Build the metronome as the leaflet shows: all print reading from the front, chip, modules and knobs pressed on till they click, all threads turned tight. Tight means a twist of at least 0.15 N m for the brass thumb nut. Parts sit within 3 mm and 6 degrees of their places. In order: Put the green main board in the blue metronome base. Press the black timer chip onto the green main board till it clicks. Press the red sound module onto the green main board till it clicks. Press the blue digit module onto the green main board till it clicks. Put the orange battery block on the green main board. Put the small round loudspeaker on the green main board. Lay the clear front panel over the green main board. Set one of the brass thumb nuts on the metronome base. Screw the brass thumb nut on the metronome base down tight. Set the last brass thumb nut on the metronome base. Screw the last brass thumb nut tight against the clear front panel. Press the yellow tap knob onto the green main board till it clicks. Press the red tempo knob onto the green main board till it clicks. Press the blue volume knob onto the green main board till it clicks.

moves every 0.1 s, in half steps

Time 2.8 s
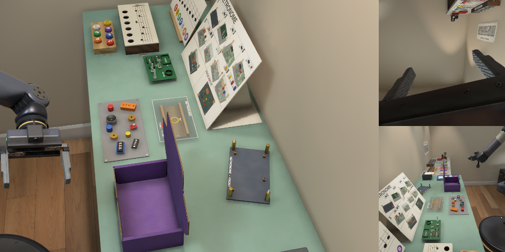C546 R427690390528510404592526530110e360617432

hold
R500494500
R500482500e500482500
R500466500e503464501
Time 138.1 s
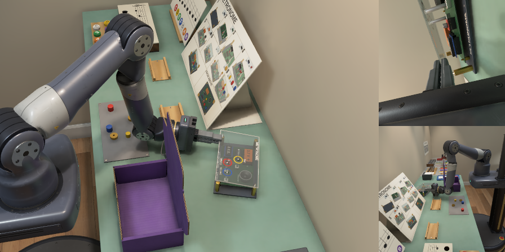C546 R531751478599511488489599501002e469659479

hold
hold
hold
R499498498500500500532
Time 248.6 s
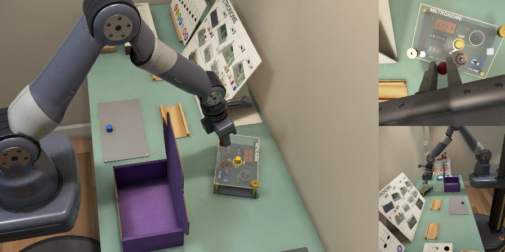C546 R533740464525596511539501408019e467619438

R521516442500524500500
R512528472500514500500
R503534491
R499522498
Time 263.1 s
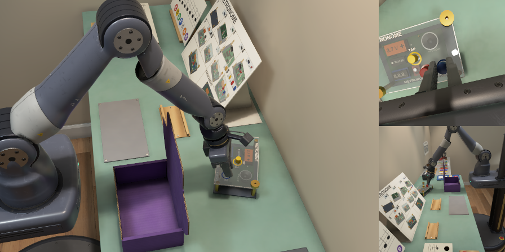C546 R535750447529595496487500401019e472623436

hold
hold
R499506498
R499514498
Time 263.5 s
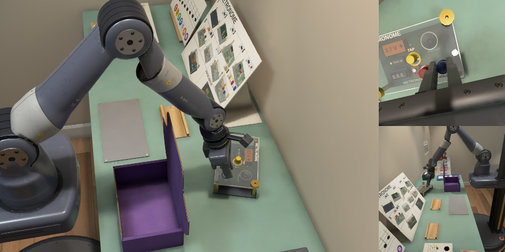C546 R535752447530595496487500401019e473624436

R500516500
R502518499
R502524499
R503530498
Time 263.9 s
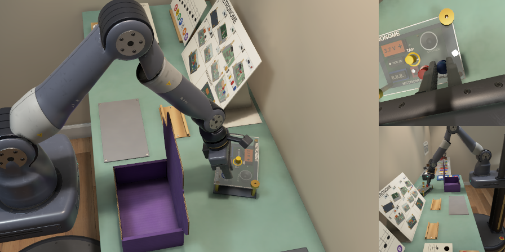C546 R535752447530595496487500401019e473625436

R503532498
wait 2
R504528499
R502518499
R500506500
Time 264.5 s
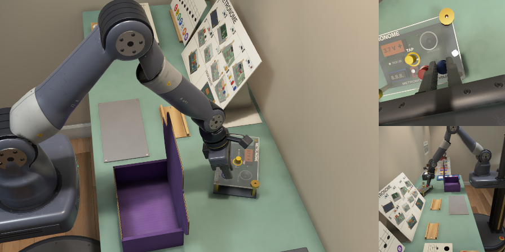C546 R535752447530595496487500401019e473625436

R499498498
R497492499
hold
hold
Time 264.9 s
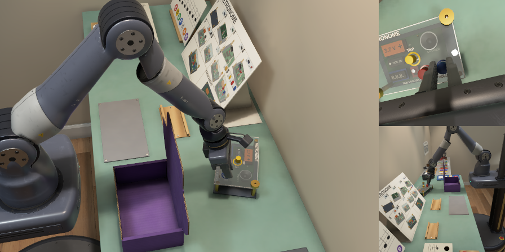C546 R535752447529595496487499401019e473624436

hold
R499498498
R499502498
hold
R499498498502500499510
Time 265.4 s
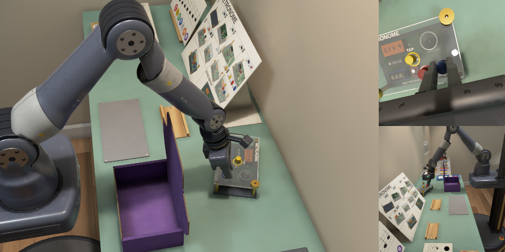C546 R535752447530595496487500401019e473624436

R499498498500500500507
hold
R498500501
hold
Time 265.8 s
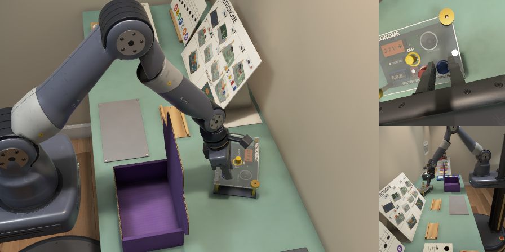C546 R535752447530595496487500401026e473624436

hold
hold
R498478497
R497454499502500499504
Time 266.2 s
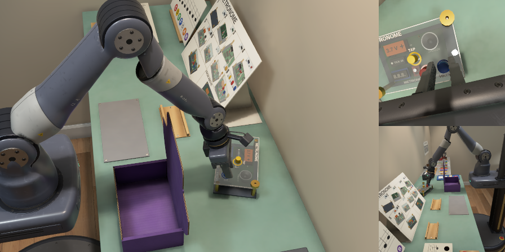C546 R535749447530595496487500401028e472623436

R498434504
R498426511500500500515
R498420526
R497418538500500500521
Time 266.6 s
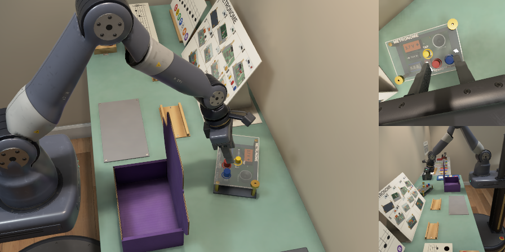C546 R535733451530595496488500401049e464615435

R495426545
R494436548
R495456542
R497472531
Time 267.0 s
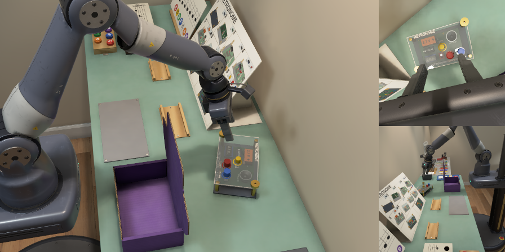C546 R534721461530595496487500401060e456610437

R496488515
hold
hold
hold
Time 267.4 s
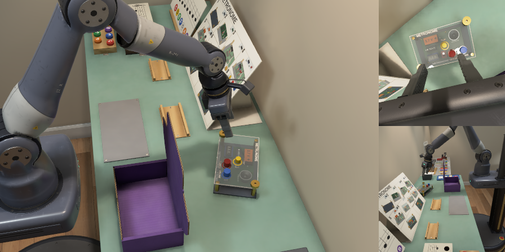C546 R534720462530595496488500401060e456610438

hold
hold
hold
hold
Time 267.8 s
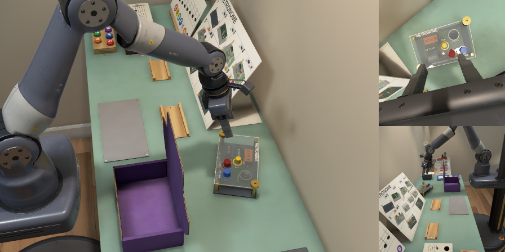C546 R534720462530595496488500401060e456610438

hold
hold
hold
hold
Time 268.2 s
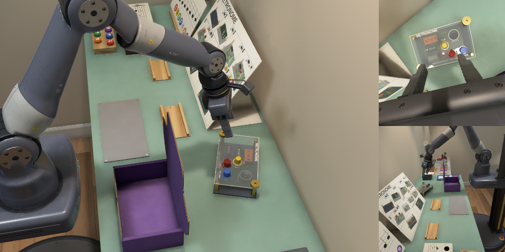C546 R534720462530595496488500401060e456610438

done
